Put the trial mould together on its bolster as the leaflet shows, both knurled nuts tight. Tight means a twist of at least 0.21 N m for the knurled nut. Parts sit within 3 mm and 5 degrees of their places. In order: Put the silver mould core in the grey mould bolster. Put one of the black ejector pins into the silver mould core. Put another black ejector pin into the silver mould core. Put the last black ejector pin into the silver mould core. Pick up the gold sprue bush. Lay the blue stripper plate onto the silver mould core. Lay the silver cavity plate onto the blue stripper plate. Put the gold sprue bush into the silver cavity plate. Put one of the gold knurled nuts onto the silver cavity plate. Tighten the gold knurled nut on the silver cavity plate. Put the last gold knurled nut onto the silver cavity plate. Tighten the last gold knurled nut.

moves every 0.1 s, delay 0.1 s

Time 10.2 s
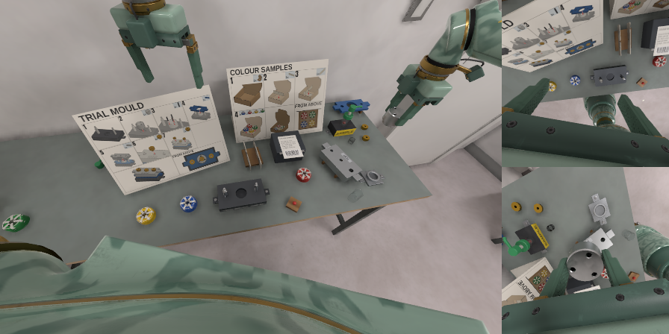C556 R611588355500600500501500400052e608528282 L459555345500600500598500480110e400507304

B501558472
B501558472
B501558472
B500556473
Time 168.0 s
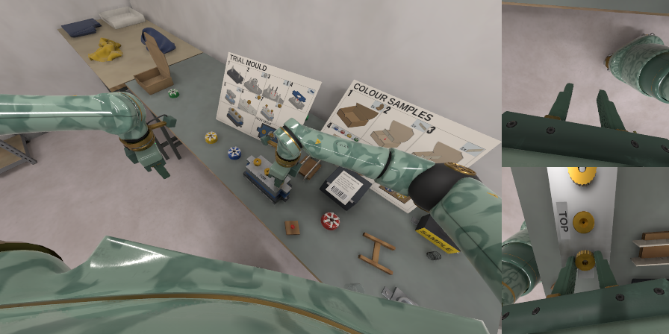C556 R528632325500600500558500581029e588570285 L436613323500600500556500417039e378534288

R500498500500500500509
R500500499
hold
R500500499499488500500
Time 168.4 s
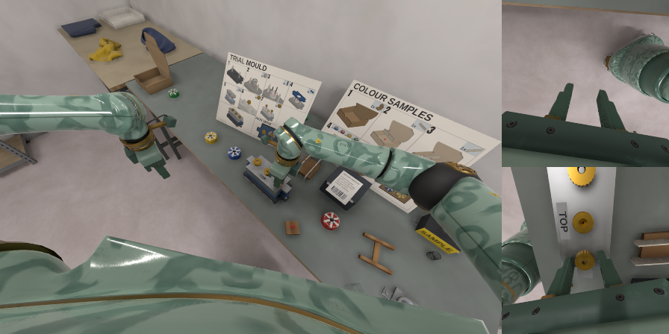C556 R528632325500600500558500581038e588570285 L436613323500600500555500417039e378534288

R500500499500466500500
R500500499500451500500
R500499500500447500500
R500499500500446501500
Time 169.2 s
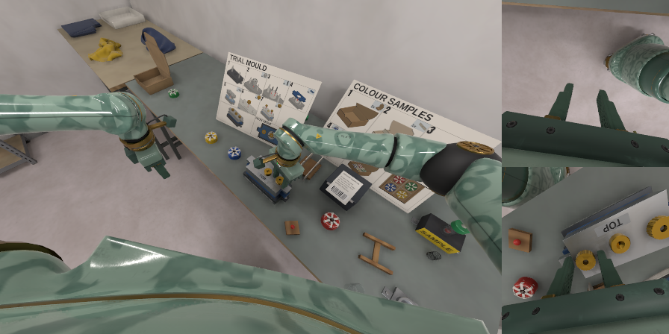C556 R528632325500600500434500575038e589559290 L436613323500600500555500417039e378534288

R500500500500446500500
R500499499500446501500
R500499499500447501500
R501499500500447500500
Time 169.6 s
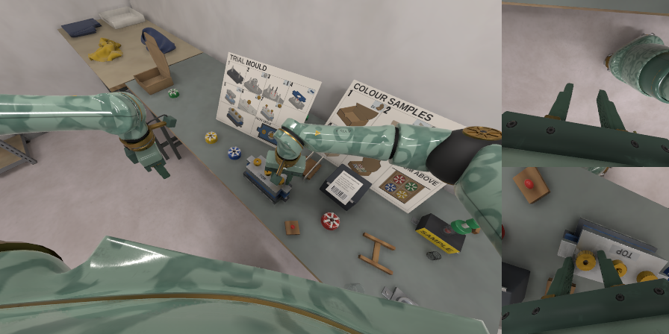C556 R528632325500600500400500503038e588553292 L436613323500600500555500417039e378534288

R500499500500446500500
R500499500500446501500
R500500499500446501500
R500500499500446500500
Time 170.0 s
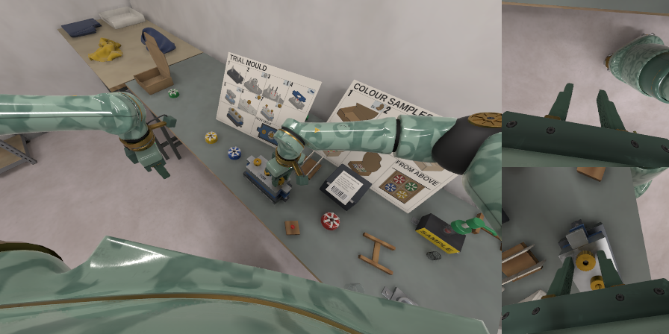C556 R528632325500600500429500430038e587548293 L436613323500600500555500417039e378534288

R500499500500446500500
R500499500500446500500
R500499500500446501500
R500500499500446501500
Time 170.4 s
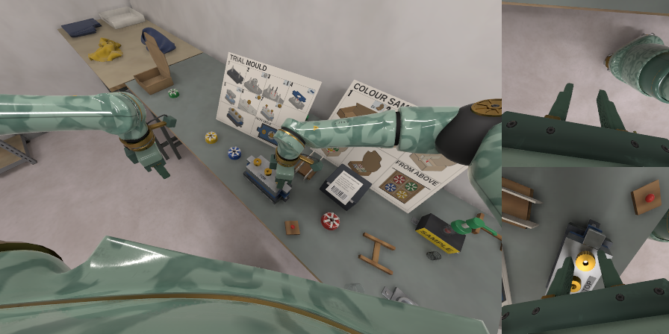C556 R528632325500600500502500400038e585544295 L436613323500600500555500417039e378534288

R500499499500447500500
R500499499500447500500
R500499500500446500500
R500500500499454500500
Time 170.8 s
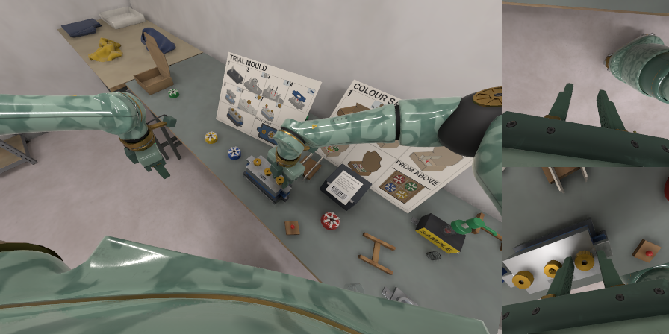C556 R528632325500600500574500432038e583540295 L436613323500600500555500417039e378534288

R501501500500468500500
R501500499500482500500
R500500499500493500500
hold
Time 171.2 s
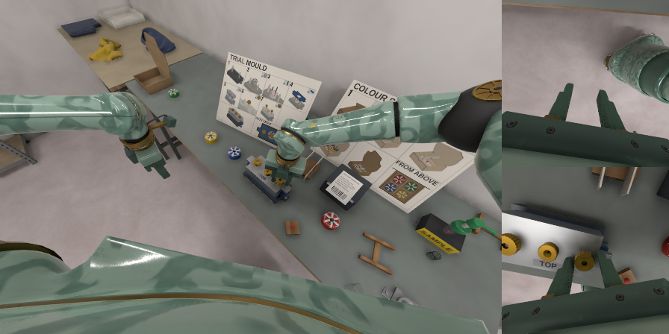C556 R528632325500600500595500469038e582539296 L436613323500600500555500417039e378534288

hold
R500499500500500500462
hold
hold
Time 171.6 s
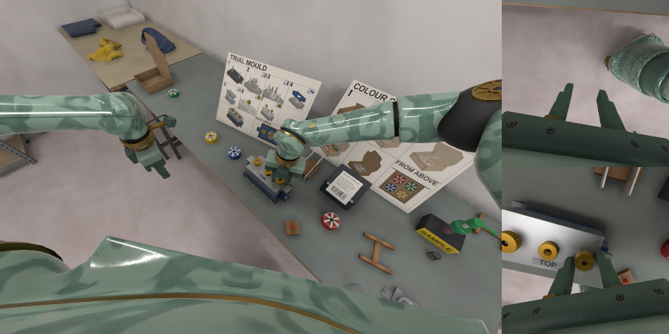C556 R528632325500600500595500469029e582539296 L436613323500600500555500417039e378534287

hold
R501499499500513500500
R501499499500535500500
R501499499500550500500
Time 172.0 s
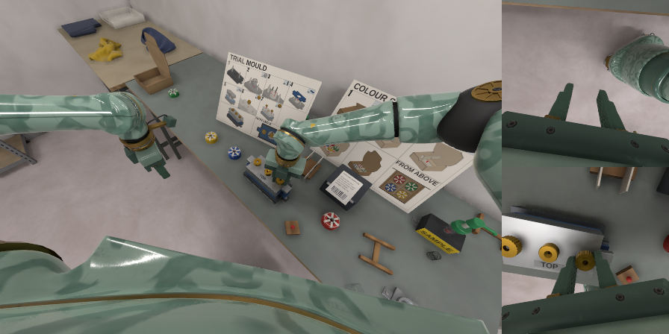C556 R528632325500600500585500448029e582540295 L436613323500600500555500417039e378534287

R501499499500556500500e507511497
R501499499500557499500
R502499499500556499500
R502499499499556500500
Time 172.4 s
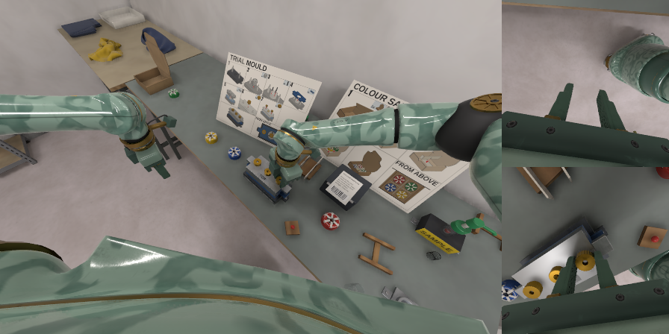C556 R528632325500600500519501402029e585544294 L436613323500600500555500417039e378534288

R501499499499557500500
R501499499500557499500
R501499499500556499500
R501499499499556499500
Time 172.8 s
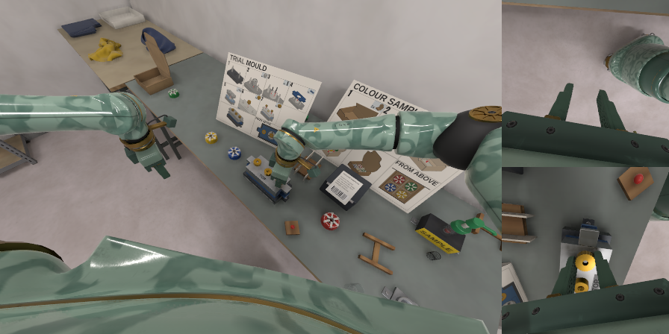C556 R528633325499600501440500420029e587549293 L436613323500600500555500417039e378534287

R501499499499556499500
R501499499499556499500
R501499499500556499500
R501499499500556500500
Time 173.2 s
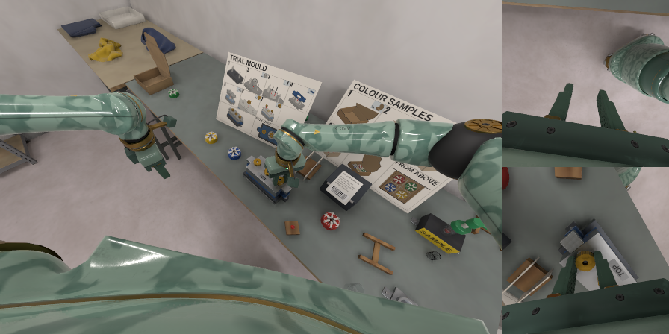C556 R528633325500600500400500492029e588554292 L436613323500600500555500417039e378534287

R501499499500555500500
R501499499500555499500
R501499499500556499500
R501499499500556499500
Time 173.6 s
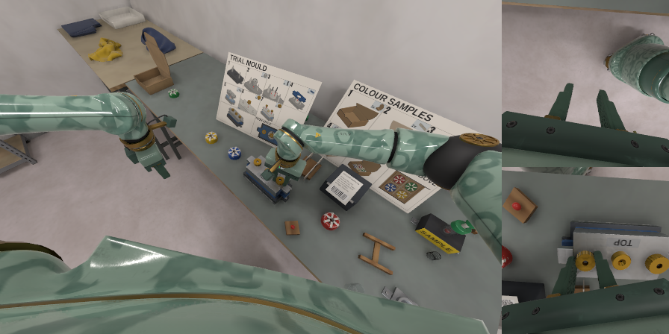C556 R528633325500600501427500568029e589559290 L436613323500600500555500417039e378534287

R501499499499555499500
R501499499499555500500
R501499499499556500500
R501499499499556499500
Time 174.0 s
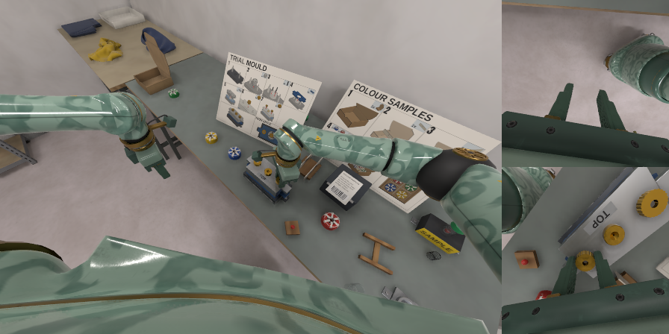C556 R528633325500600500502500600028e589565287 L436613323500600500555500417039e378534287

R501499499499556499500
R501499499500543500500
R501498499500521500500
hold
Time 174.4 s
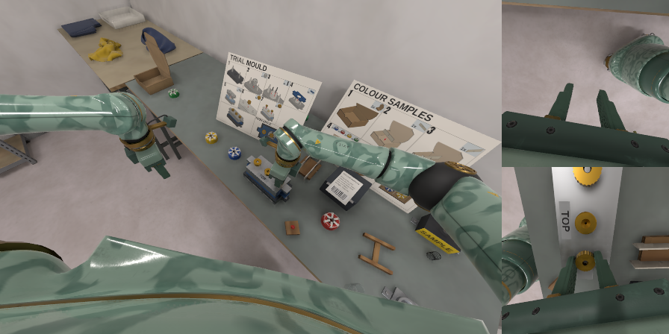C556 R528633325500600500558500581028e588570285 L436613323500600500555500417039e378534287

hold
R501498499500499500510
hold
hold
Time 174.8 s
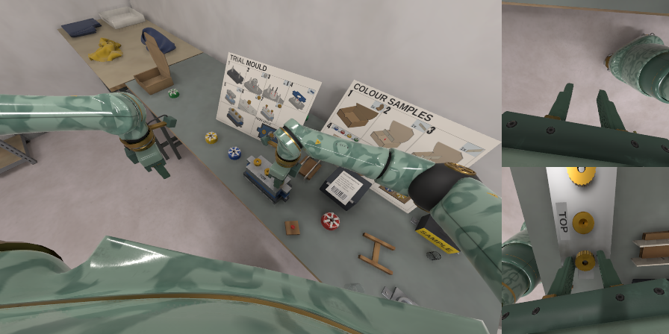C556 R528632325500600500559500581038e589570285 L436613323500600500555500417039e378534288

hold
R500500500499496500500
R500500500500478500500
R500500499500458500500
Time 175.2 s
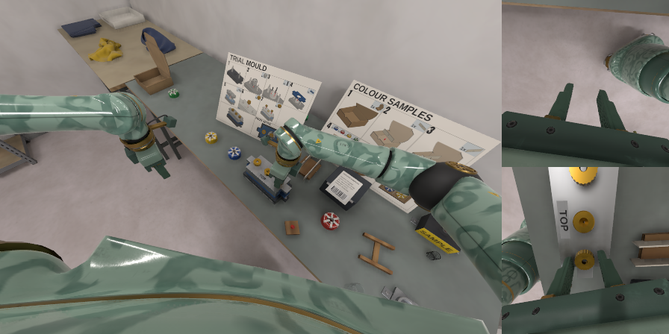C556 R528632325500600500547500588038e589569286 L436613323500600500555500417039e378534288

R500500499500449500500
R499499500500447500500
R499499500500447501500
R500499500500448501500
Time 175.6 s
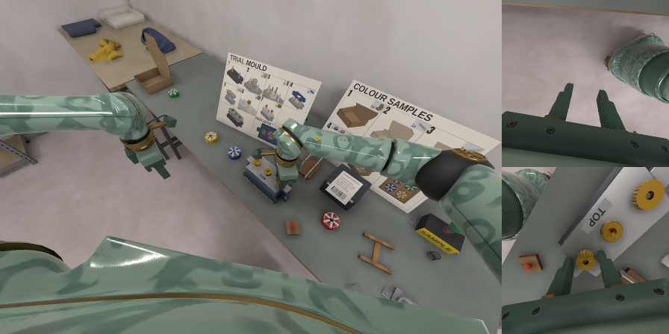C556 R528632325500600500471500596038e589563289 L436613323500600500555500417039e378534288

R501499499500448501500
R500499499500447500500
R500500500500447500500
R500500500500447501500
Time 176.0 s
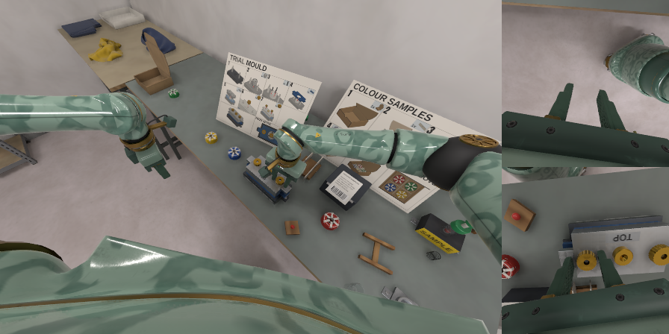C556 R528633325501600500411500546038e588557291 L436613323500600500555500417039e378534288

R500499500500447501500
R500499500500448501500
R500499500500448500500
R500499499500447500500
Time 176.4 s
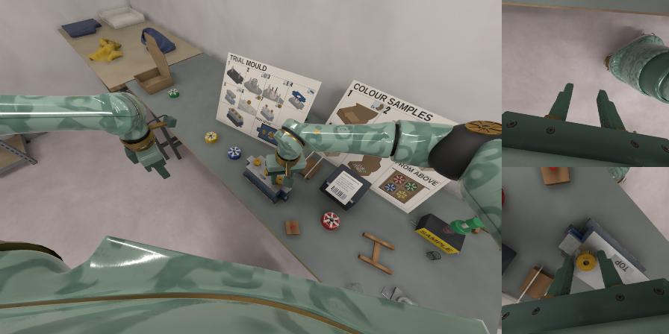C556 R528632325500600500405500469038e587552292 L436613323500600500555500417039e378534288

R500499499500447501500
R500500500500448501500
R500500500500448501500
R500499500500447501500
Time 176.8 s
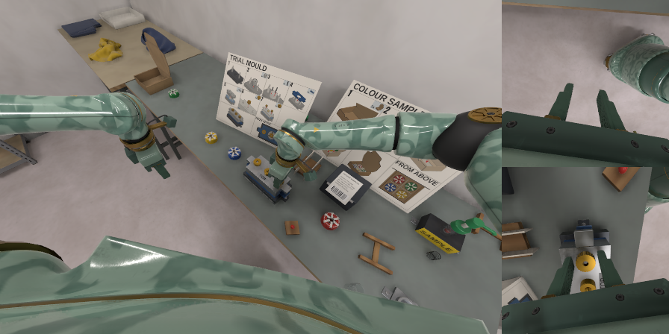C556 R528633325500600500455500411038e586547294 L436613323500600500555500417039e378534288

R500499499500447500500
R500499499500448500500
R500500499500447501500
R500499500500447501500
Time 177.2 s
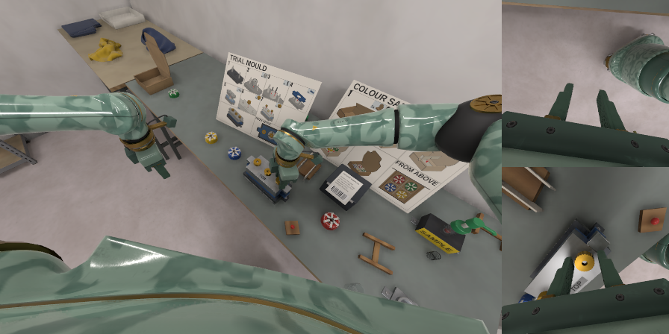C556 R528633325500600500533500405038e584543295 L436613323500600500555500417039e378534288

R500499500500448501500
R500500500500448500500
R500500500500447500500
R500499499500447500500
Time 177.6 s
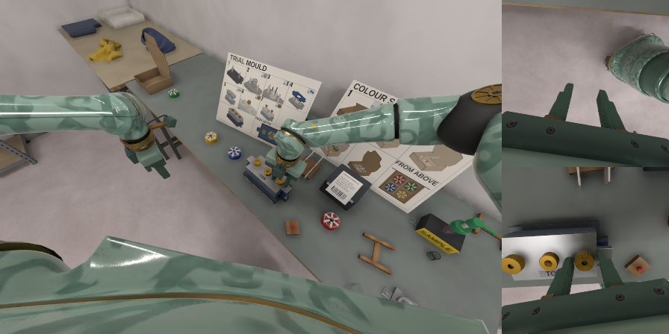C556 R528633325500600500590500457038e582540296 L436613323500600500555500417039e378534288

R501499500500447501500
R501499500500450501500
R500500500500462500500
R499500499500476500500
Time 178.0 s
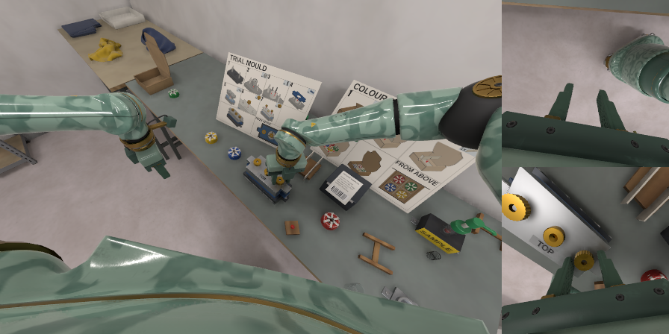C556 R528632325500600500597500526038e581537296 L436613323500600500555500417039e378534288

R499499500500488500500
R500499500
hold
R500500499500500500462
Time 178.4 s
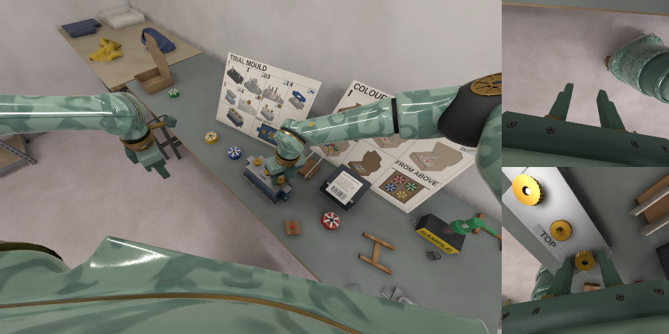C556 R528632326500600500593500536038e580537296 L436613323500600500555500417039e378534288

hold
hold
hold
R501499500500504500500
R501499500500523500500
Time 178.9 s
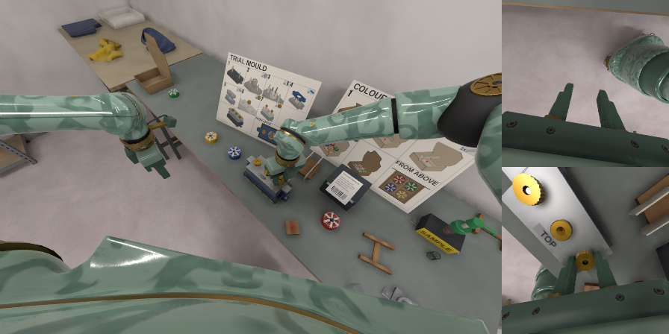C556 R528632325500600500593500535028e580537296 L436613323500600500555500417039e378534288

R501499500500543499500
R501499500500552499500
R501499500500554499500
R501499500500554499500
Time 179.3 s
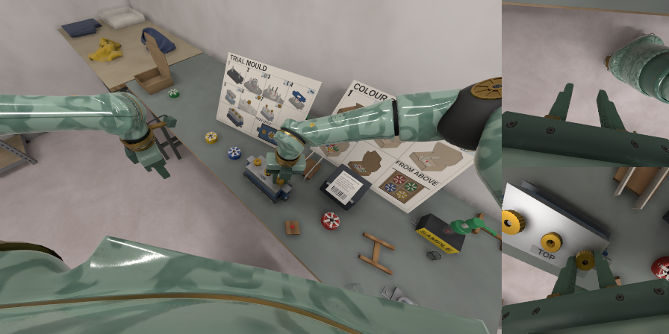C556 R528632325500600500597500474028e582539296 L436613323500600500555500417039e378534288

R501499500500554499500e505510498
R501499500499554499500
R501499499499554499500
R501499499500554499500
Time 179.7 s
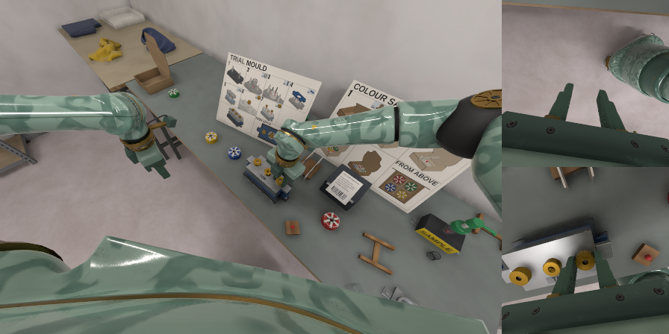C556 R528633326499600500548500412028e584543295 L436613323500600500556500417039e378534288

R501499499500554499500
R501499499499554499500
R501499499499554499500
R501499499499553499500
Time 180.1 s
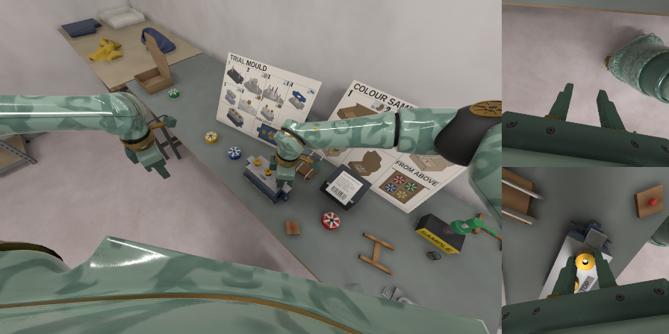C556 R528633326500600501469500405028e586547294 L436613323500600500556500417039e378534288

R501499499499553500500
R501499499500554500500
R501499499500554500500
R501499499499554499500
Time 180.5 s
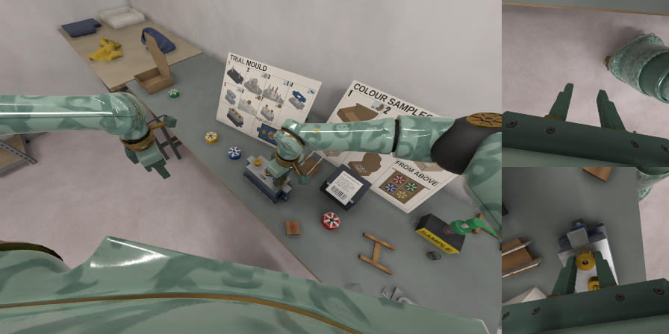C556 R528633326500600501410500456028e587552292 L436613323500600500555500417039e378534288

R501499499499554499500
R501499499500554499500
R501499499500554499500
R501499499500554499500
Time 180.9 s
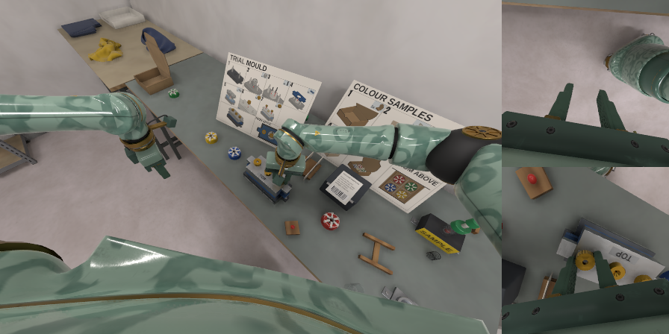C556 R528633326500600500407500536028e588557291 L436613323500600500555500417039e378534288

R501499499500554499500
R500499499500554499500
R500499499500550500500
R500499499500532500500
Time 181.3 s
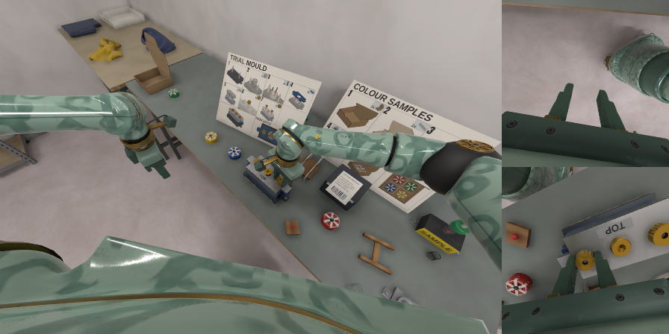C556 R528633326500600501460499592030e589562288 L436613323500600500555500417039e378534288

R501499499499512500500
R500499499
hold
hold
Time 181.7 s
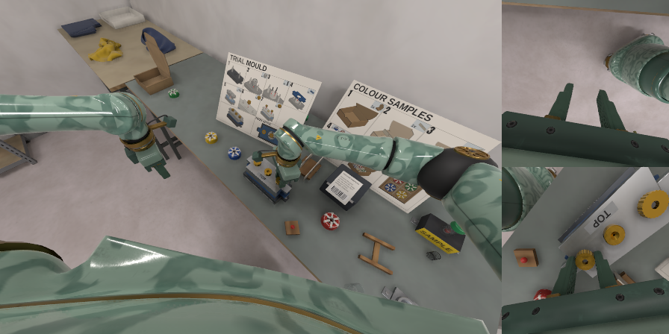C556 R528633326500600500478500598029e589563288 L436613323500600500555500417039e378534288

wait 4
R500499499500514499500
R500499499500526499500
R500499499500520500500
R500499499
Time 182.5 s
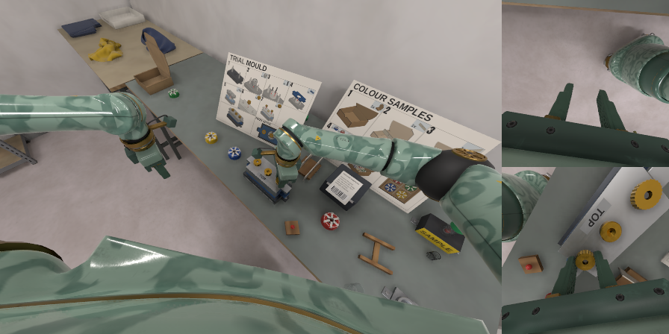C556 R528632325500600500500500600029e589565287 L436613323500600500555500417039e378534288

R500499499500503500500
hold
hold
R500499499500510500500
